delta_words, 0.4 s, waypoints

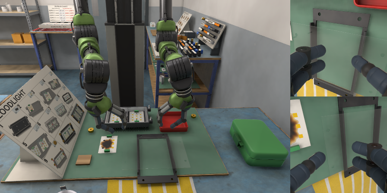R -102 456 556, 50 87 3, 87 -50 5, 36, tips 0 -27 145, 12 26 146, -12 26 146. L 93 465 592, -39 92 -1, 92 39 5, 35, tips 0 27 146, 12 -26 147, -12 -26 147. Base. Camera 1347, 1 50 87, 100 -1 0

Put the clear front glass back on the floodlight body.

R right 28 up 4 near 37 tipaway 0 open 1t500500501i500499500m500500500 L right 73 up 14 near 61 tipleft 7 open 1t500500500i500500500m500500500 B500500500
